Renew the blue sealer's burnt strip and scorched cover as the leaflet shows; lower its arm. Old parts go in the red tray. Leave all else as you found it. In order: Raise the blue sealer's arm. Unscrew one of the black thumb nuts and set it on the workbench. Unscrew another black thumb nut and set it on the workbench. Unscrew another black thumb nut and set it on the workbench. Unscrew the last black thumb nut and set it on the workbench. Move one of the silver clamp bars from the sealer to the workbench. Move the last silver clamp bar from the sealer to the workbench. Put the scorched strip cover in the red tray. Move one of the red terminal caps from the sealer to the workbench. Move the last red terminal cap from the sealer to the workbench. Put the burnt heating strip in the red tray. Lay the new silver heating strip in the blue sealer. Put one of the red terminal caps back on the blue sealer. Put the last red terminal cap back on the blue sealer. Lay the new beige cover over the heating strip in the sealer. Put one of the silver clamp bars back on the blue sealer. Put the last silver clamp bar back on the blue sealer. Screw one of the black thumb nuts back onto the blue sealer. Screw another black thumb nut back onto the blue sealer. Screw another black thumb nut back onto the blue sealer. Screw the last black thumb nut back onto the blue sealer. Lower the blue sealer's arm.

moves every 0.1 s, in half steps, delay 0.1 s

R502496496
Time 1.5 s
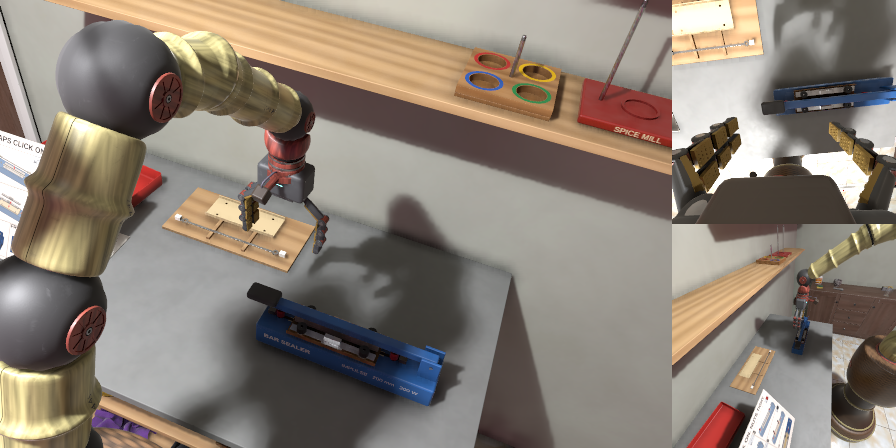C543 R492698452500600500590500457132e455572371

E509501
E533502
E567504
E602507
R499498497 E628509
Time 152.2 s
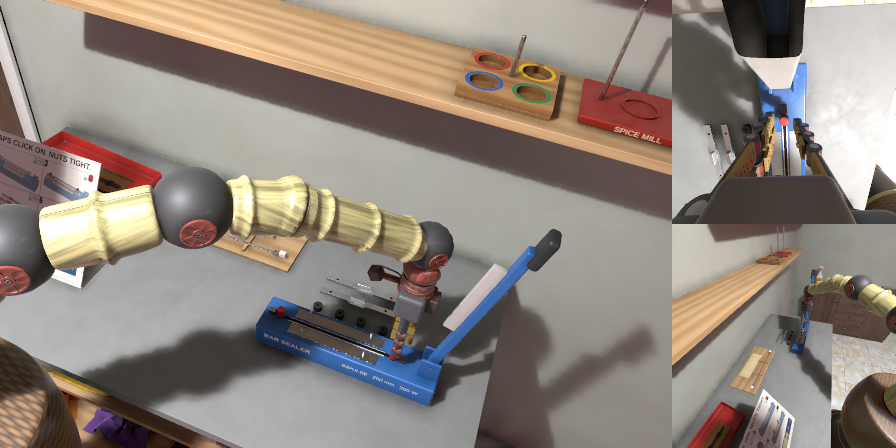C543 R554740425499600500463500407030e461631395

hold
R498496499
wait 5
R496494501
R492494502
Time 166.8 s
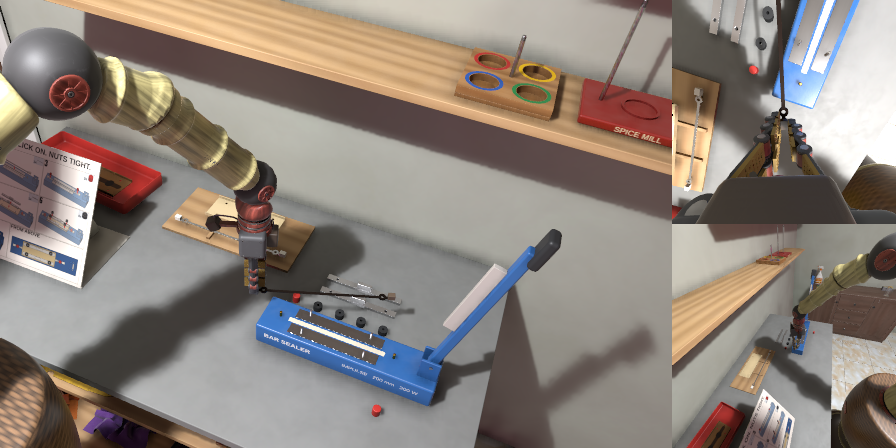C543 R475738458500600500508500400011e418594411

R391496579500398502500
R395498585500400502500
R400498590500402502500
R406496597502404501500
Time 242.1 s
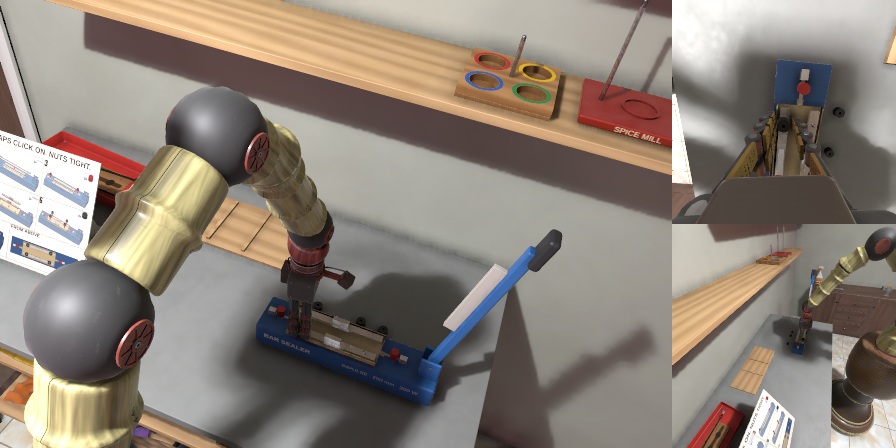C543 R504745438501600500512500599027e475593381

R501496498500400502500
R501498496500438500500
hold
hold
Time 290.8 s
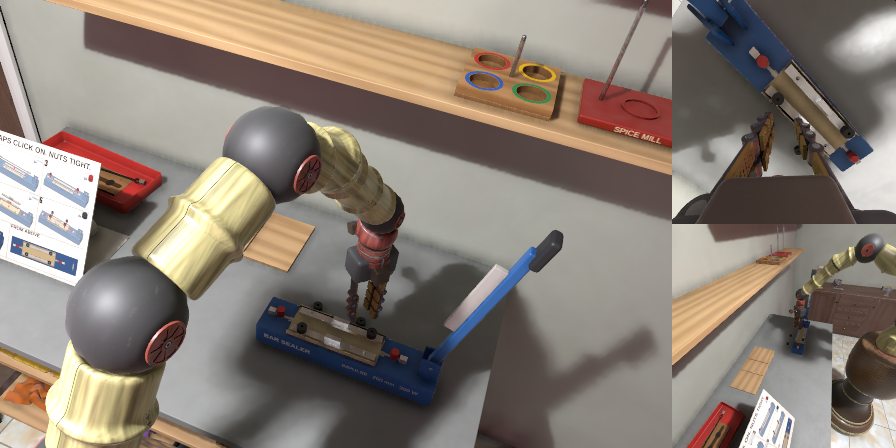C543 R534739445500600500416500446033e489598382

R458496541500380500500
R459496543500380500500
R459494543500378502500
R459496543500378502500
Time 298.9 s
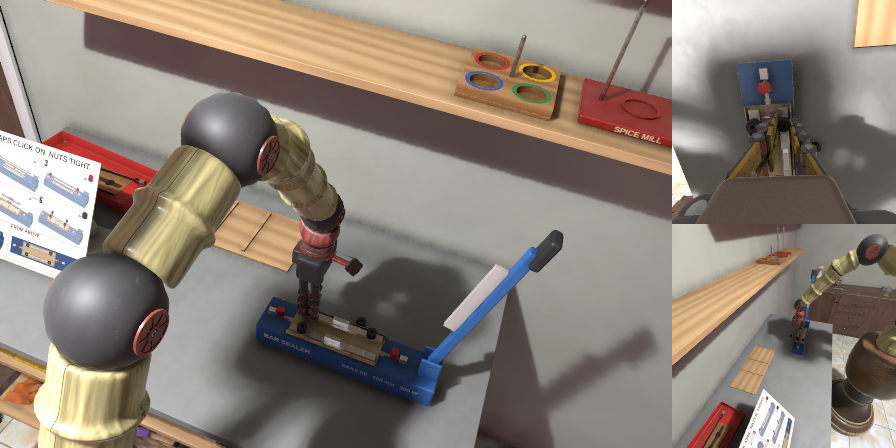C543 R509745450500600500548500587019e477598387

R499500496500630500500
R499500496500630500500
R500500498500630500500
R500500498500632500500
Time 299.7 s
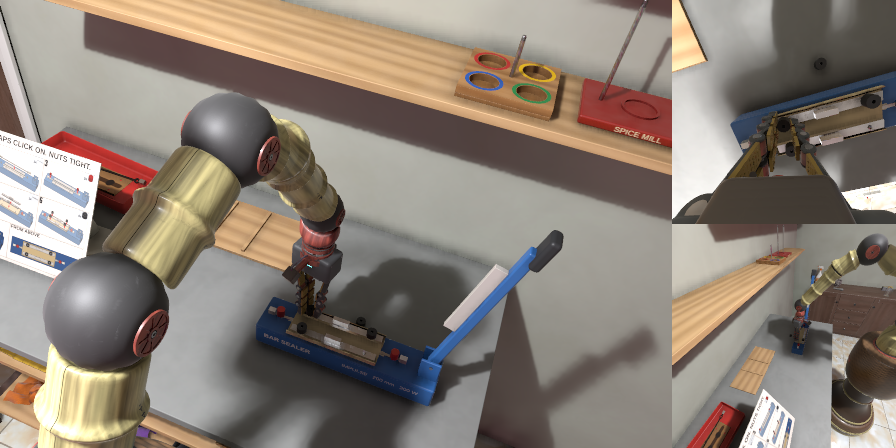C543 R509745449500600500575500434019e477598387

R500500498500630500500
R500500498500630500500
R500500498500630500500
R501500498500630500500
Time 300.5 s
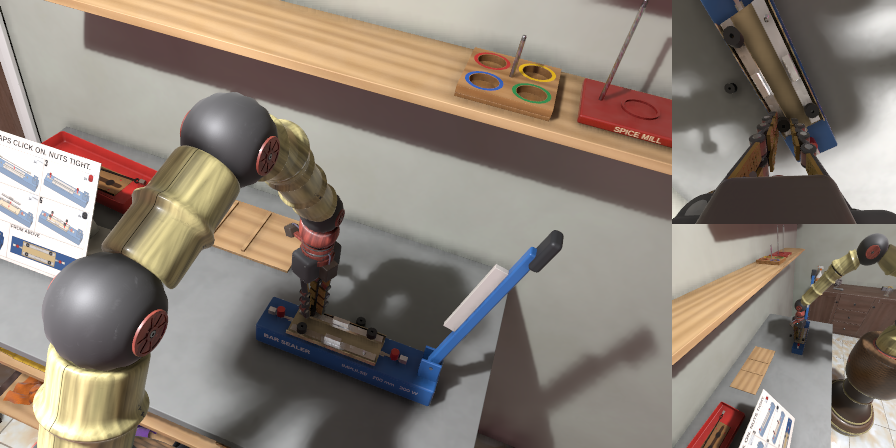C543 R509745449500600500420500440019e477598387

R501500498500602500500
R501500498500564500500
hold
R501496496500504500500
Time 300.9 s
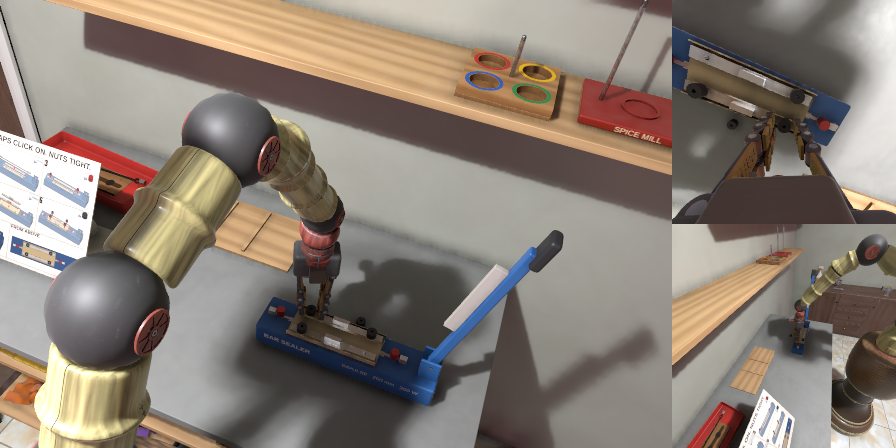C543 R509746450500600500400500494028e477598387

hold
hold
hold
hold
R500496498500450500500
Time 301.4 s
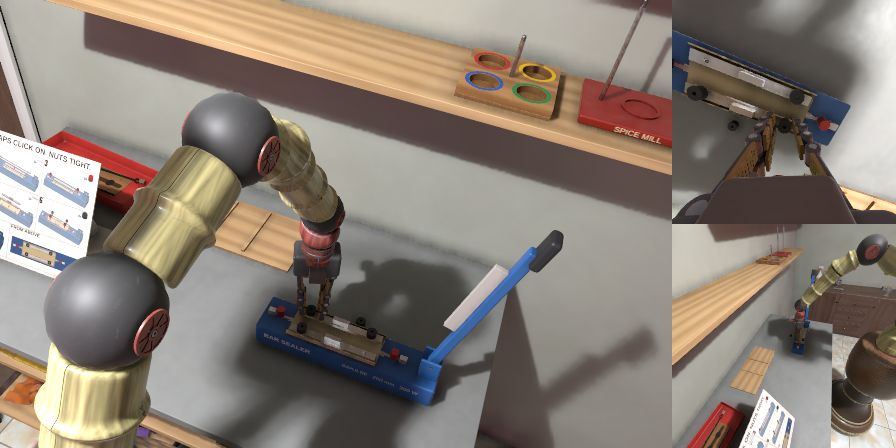C543 R509746449500600500400500495027e477598387

R500496498500402500500
R500496498500374500500
R501498498500372500500
R501498498500370500500
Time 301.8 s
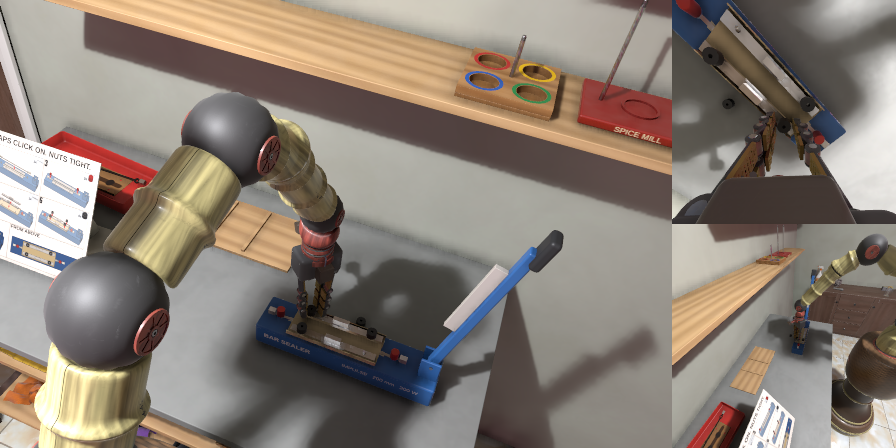C543 R509746449500600500417500445027e477598387

R501498498500370502500
R500496498500372502500
R500496498500372500500
R500496498502372500500
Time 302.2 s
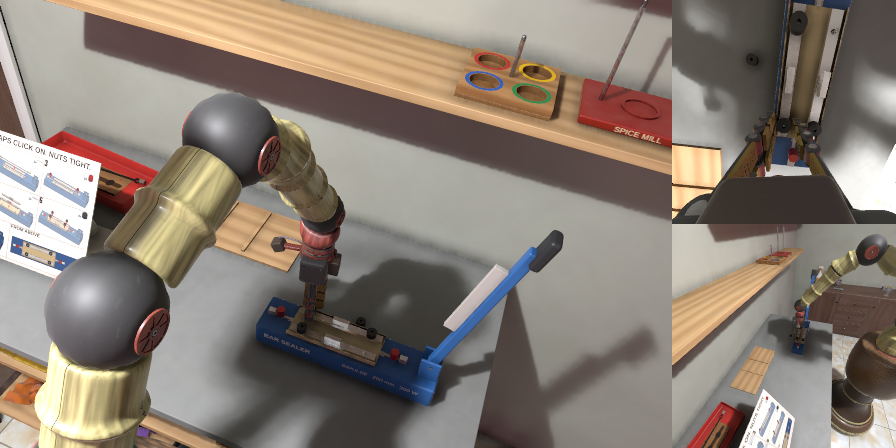C543 R509746449500600500491500400027e477598387

R501496498500370500500
R501496498500370500500
R501498498500370500500
R499498496500372500500
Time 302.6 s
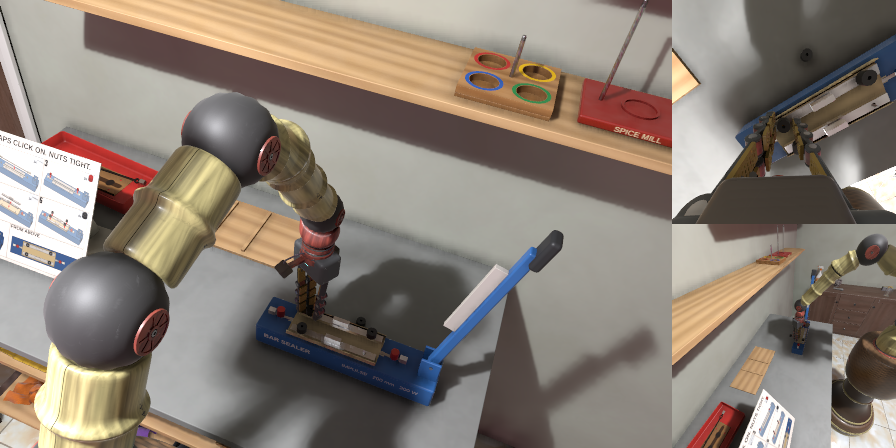C543 R509746450500600500579500439027e477598387

R501496498500372500500
R500496498500372500500
R501496498500372500500
R500498498500372500500
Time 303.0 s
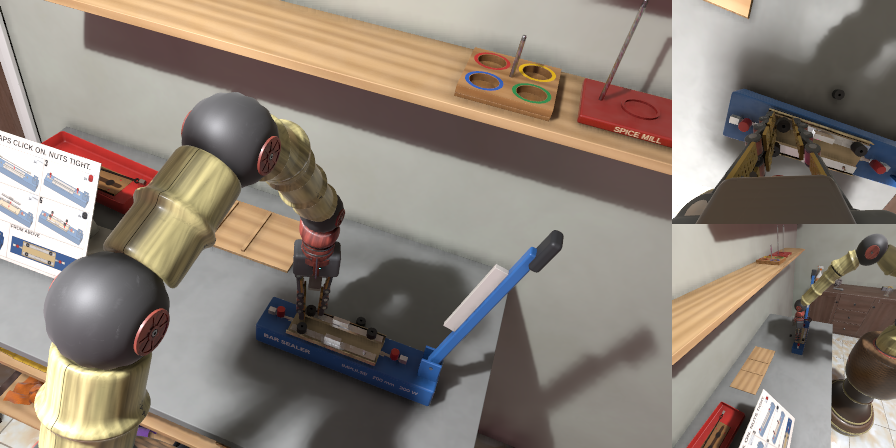C543 R509746449500600500599500512027e477598387

R501496498500370500500
R500498498500370500500
R501496498500372502500
R500498498500372502500
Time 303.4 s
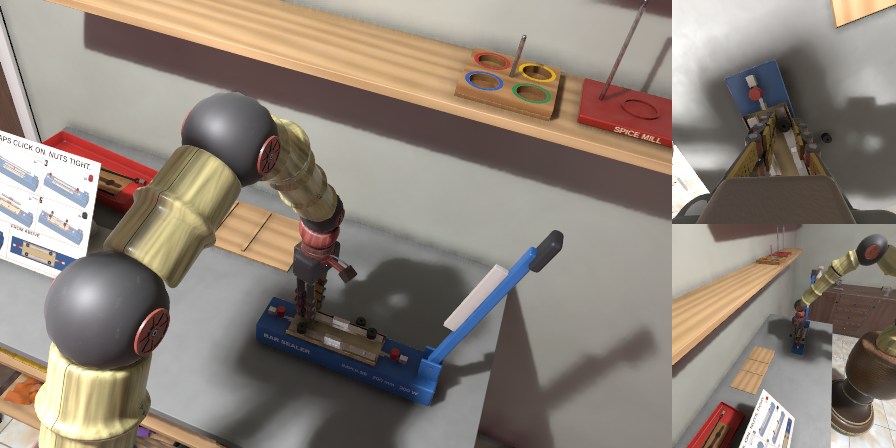C543 R509746449500600500553500585027e477598387

R501496498502374500482
R499498496502382500500
R499496496502400500500
R500496498500438500500
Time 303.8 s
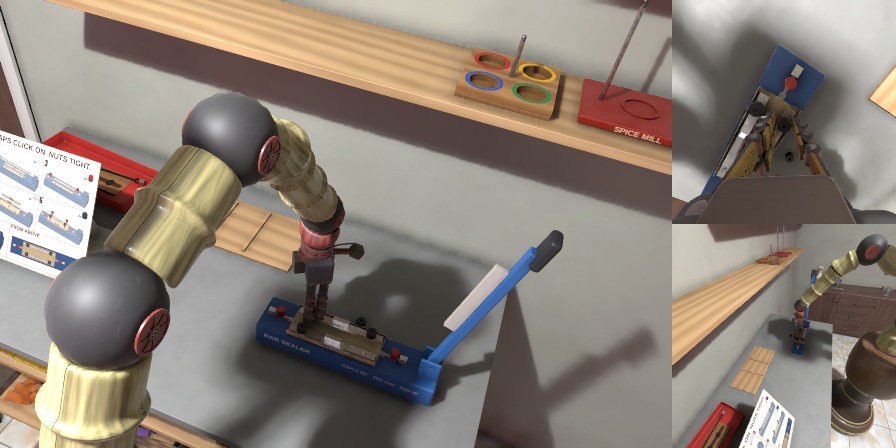C543 R509746449500600500461500592027e477598387

R501496498
hold
hold
hold
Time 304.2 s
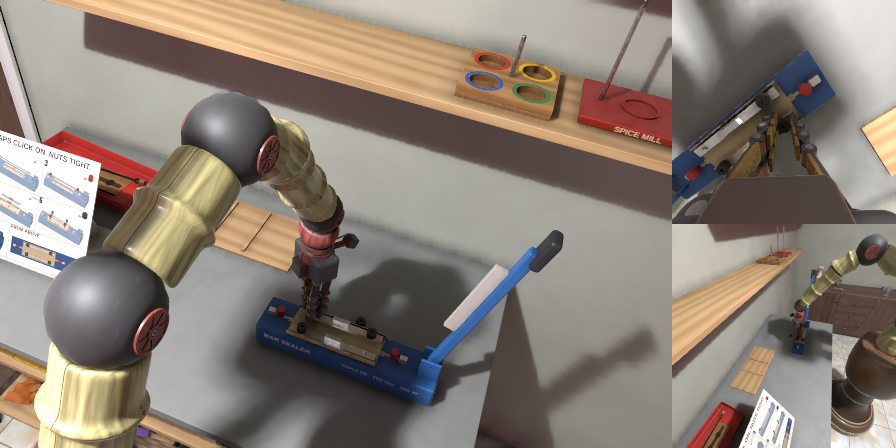C543 R509746450500600500445500584020e477598387

R503496495500500500500
hold
hold
R503496495500550500500
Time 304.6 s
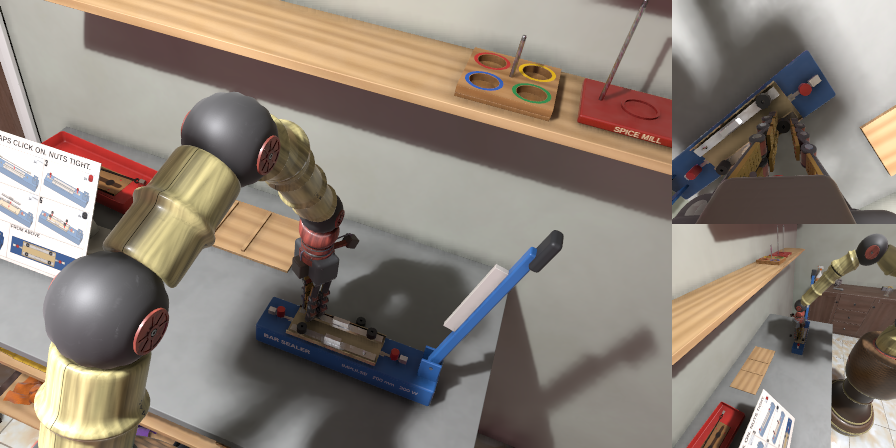C543 R509746450500600500445500583019e477598387

R503496497500600500500
R503496495500628500500
R501496496500630500500
R501496496500632500500
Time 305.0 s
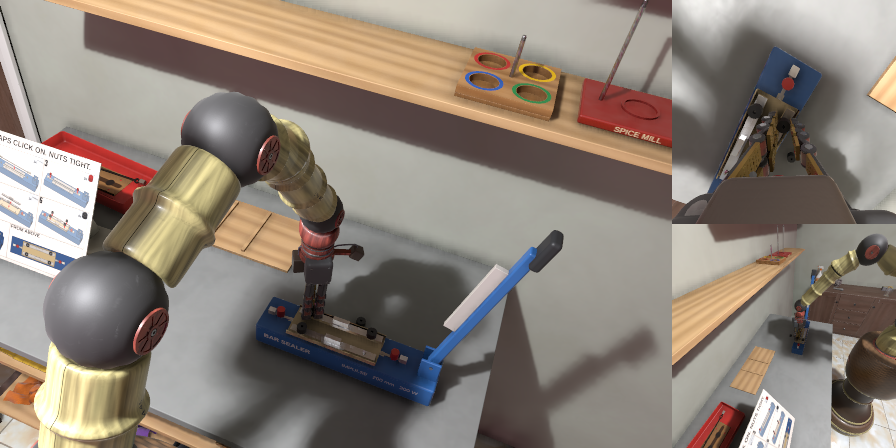C543 R509746450500600500506500600019e477598387

R501496496500632500500
R501496496500632500500
R501496496500630500500
R501496496500630500500
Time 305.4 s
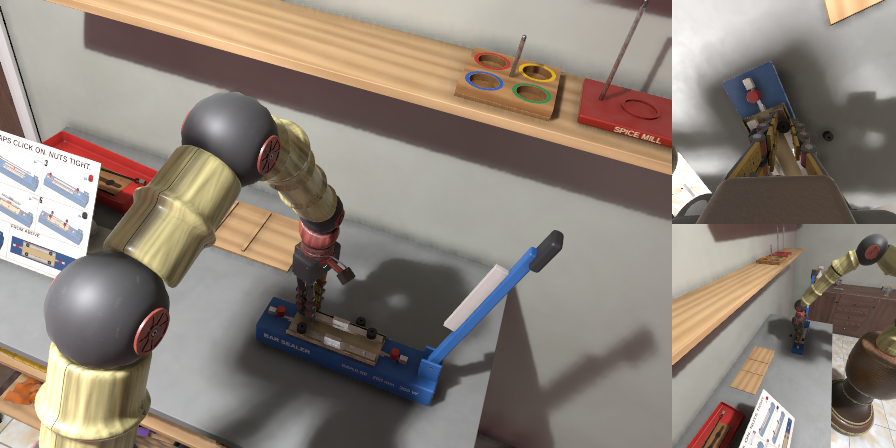C543 R509746450500600500582500558019e477598387

R501496496500630500500
R501496496500632500500
R501496496500632500500
R499496496500630500500
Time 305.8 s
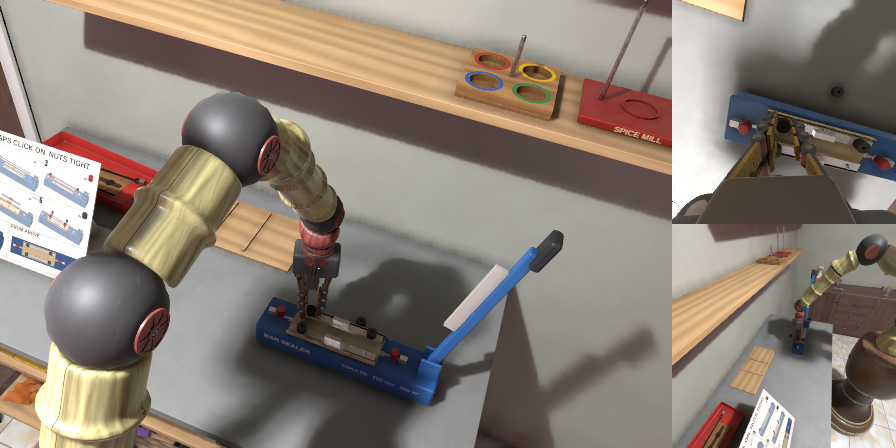C543 R509746450500600500596500472019e477598387

R499496496500628500500
R499496496500628500500
R500496498500630500500
R500496498500630500500
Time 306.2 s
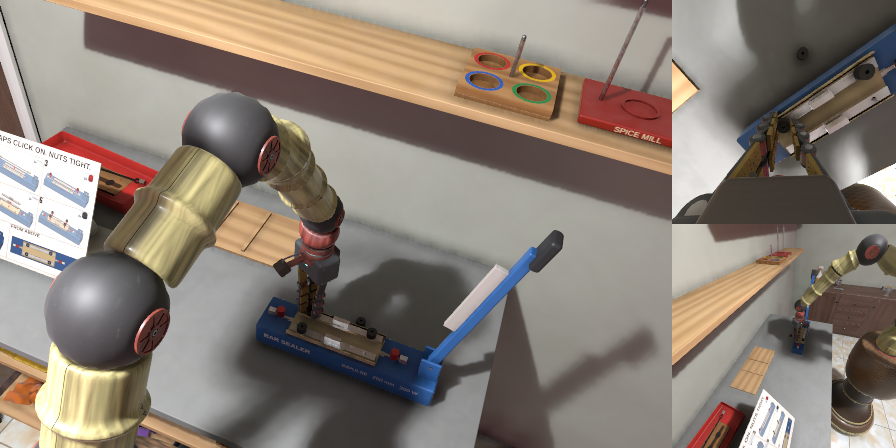C543 R509746449500600500549500413019e477598387

R500496498500628500500
R500496498500628500500
R501496498500628500500
R501496498500630500500
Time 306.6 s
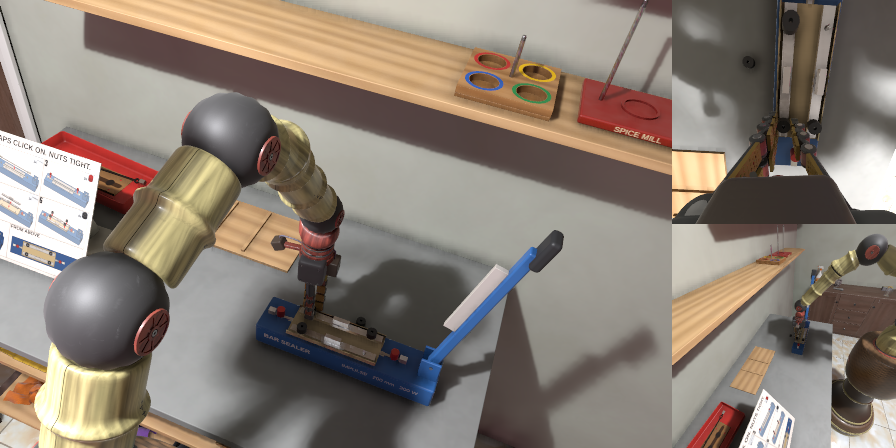C543 R509746449500600500453500412019e477598387

R501496498500628500510
R501496498500618500508
R501496498500600500500
R501496498500562500500
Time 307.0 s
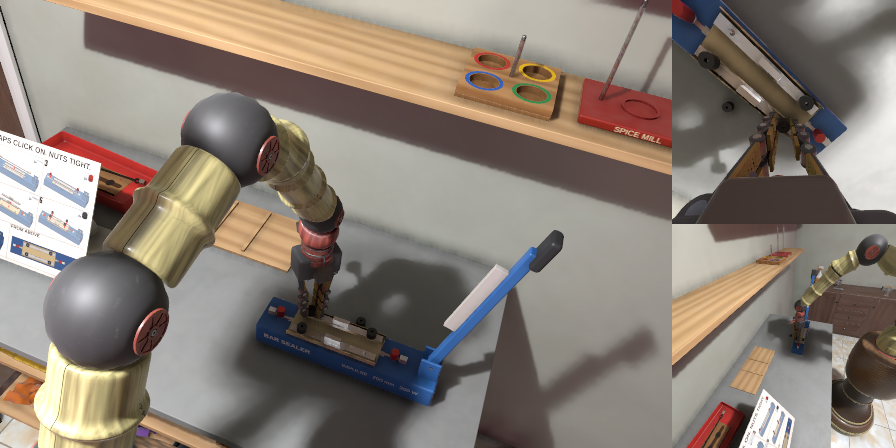C543 R509746449500600500403500476019e477598387

hold
hold
hold
hold
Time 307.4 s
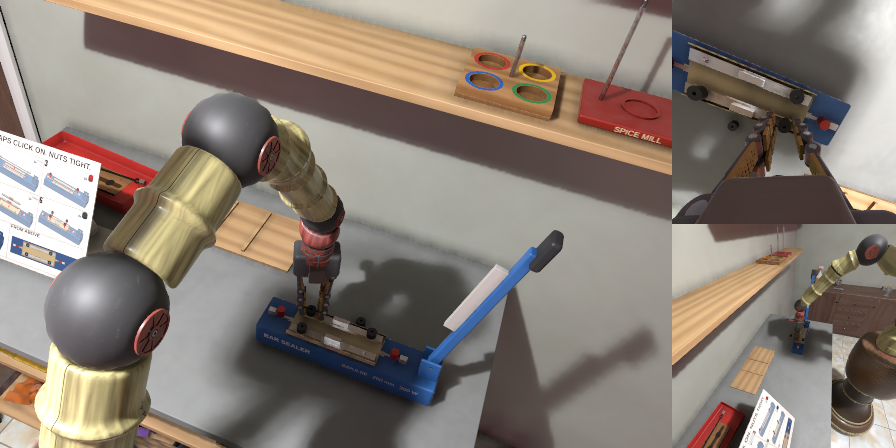C543 R509746449500600500400500495027e477598387

hold
R501496498500450500500
R501496498500402500500
R500496498500374502500
R500498498500372502500
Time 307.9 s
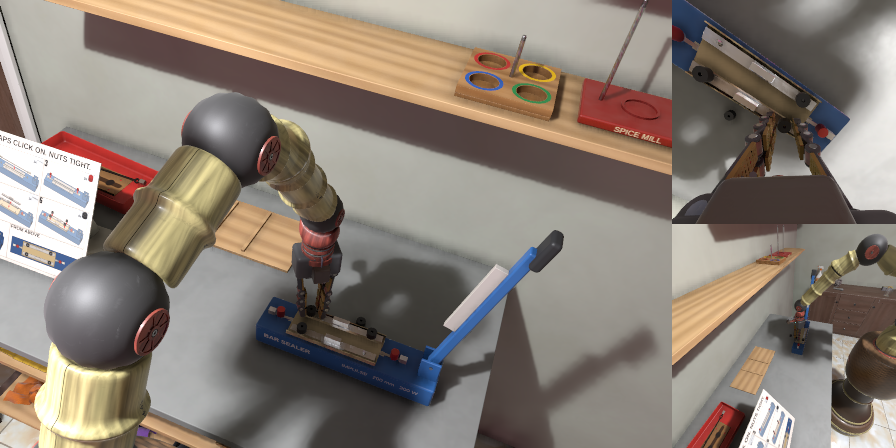C543 R509746449500600500411500454027e477598387

R501498498502370500500
R501496498502370500500
R499496496500372500500
R500496498500372500500
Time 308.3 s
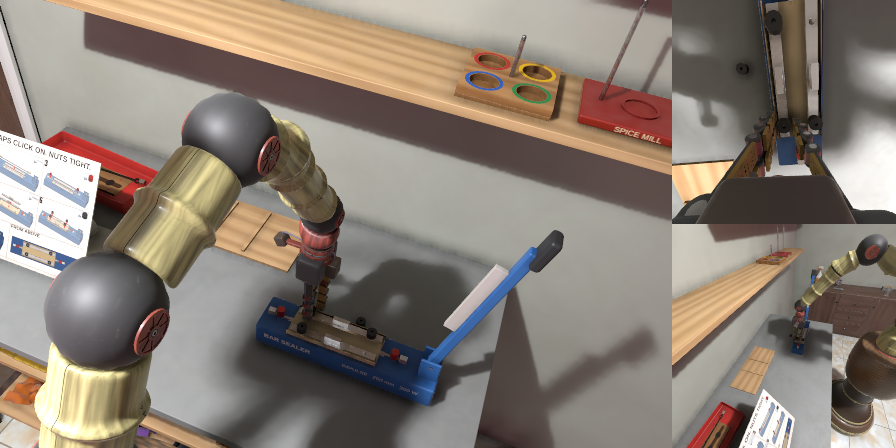C543 R509746449500600500470500405027e477598387

R501498498500372500500
R501496498500370500500
R501496498500370500500
R500496498500372500500
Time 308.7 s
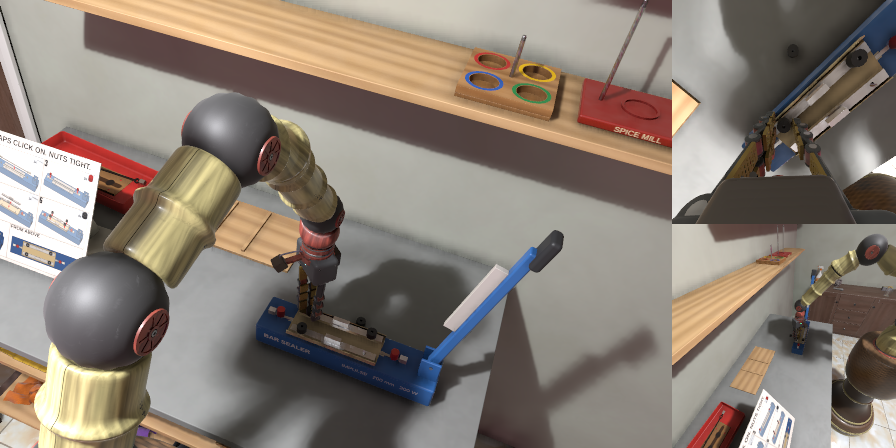C543 R509746449500600500564500423027e477598387

R500498498500372500500
R500498498500372500500
R501496498500370500500
R501496498500372500500
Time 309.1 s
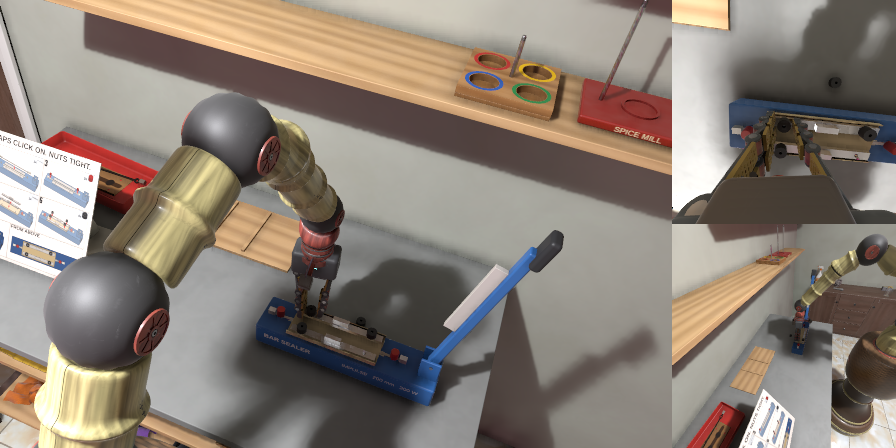C543 R509746450500600500600500501027e477598387

R501496498500372500500
R500498498500372500500
R500496498500370500500
R499496496500370500500
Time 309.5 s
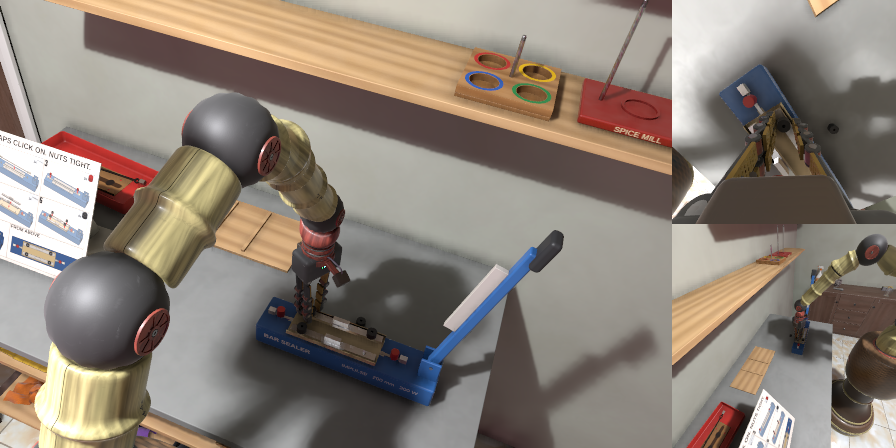C543 R509746450500600500562500578027e477598387

R501496496502372500500
R501498498502374501482
R501498498500384500500
R501496498500400500500
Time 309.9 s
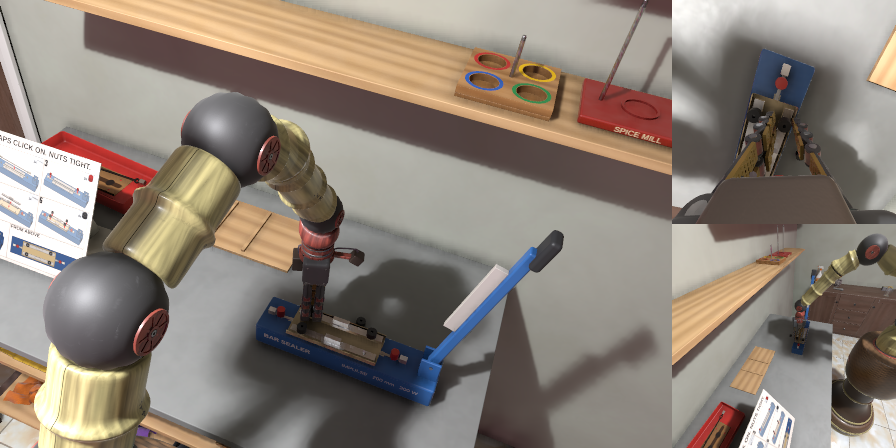C543 R509746449500600500479499598027e477598387

R500496498500438500500
R500496498500474500500
hold
hold
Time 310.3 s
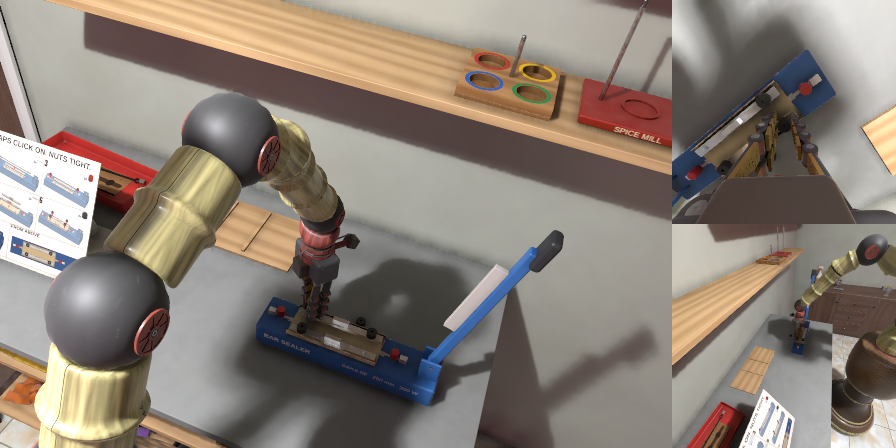C543 R509746450500600500445500584020e477598387

hold
hold
R501496496500550500500
R501496496500600500500
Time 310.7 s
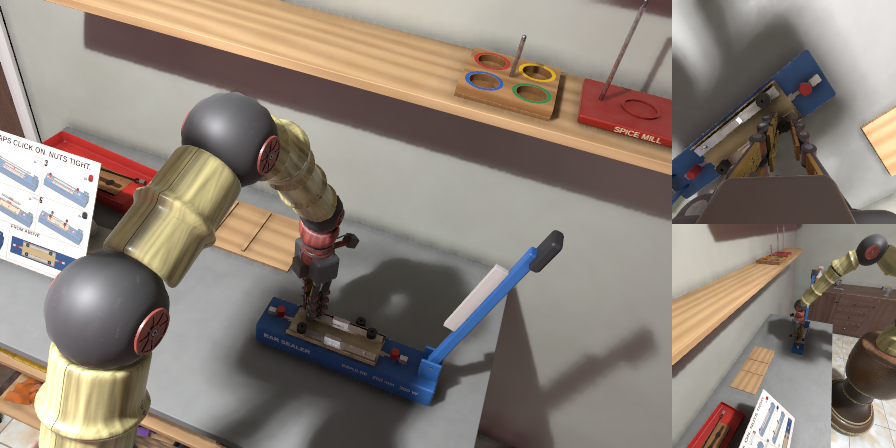C543 R509746450500600500445500583019e477598387

R501496496500628500500
R501496496500628500500
R501496496500628500500
R501496496500630500500
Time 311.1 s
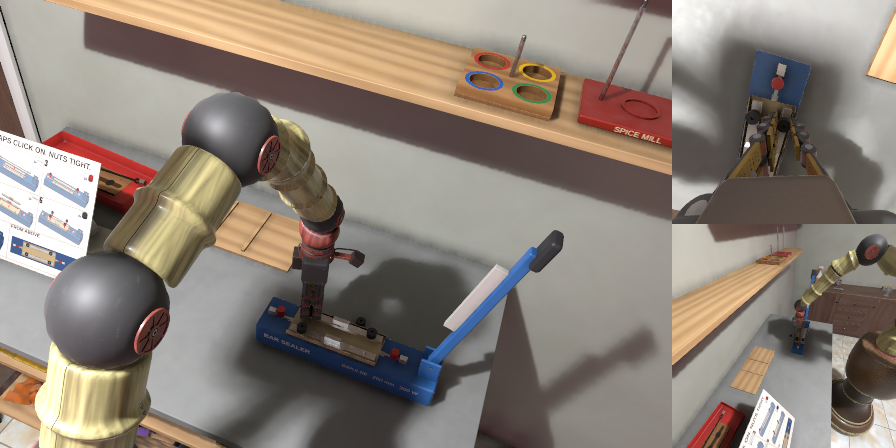C543 R509746450500600500518500598019e477598387

R501496496500630500500
R499496496500630500500
R499496496500628500500
R499496496500628500500
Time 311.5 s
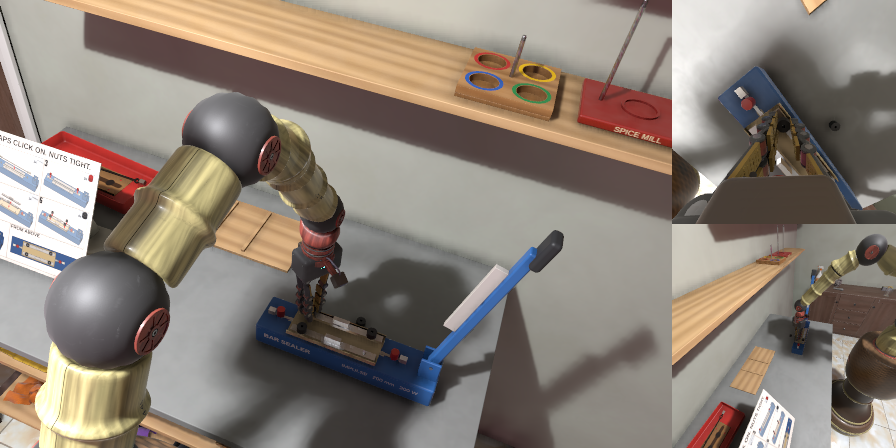C543 R509746449500600500593500538019e477598387

R500496498500628500500
R500496498500630500500
R500496498500630500500
R500496498500630500500
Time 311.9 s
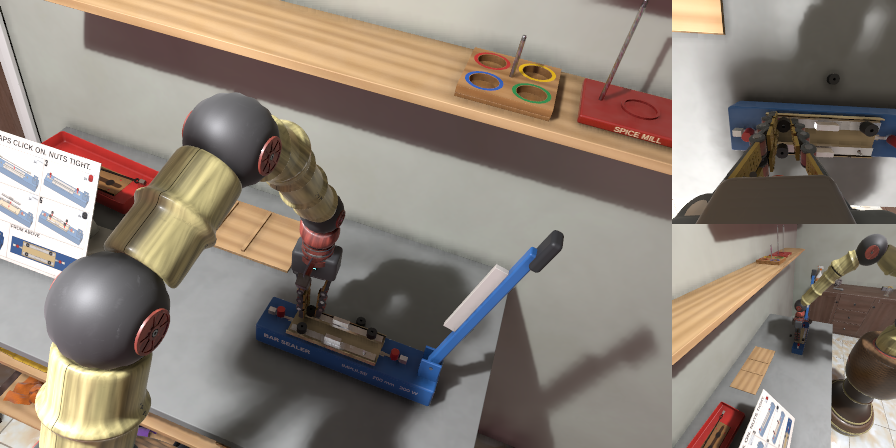C543 R509746449500600500588500452019e477598387

R501496498500628500500
R501496498500628500500
R501496498500628500500
R501496498500630500500
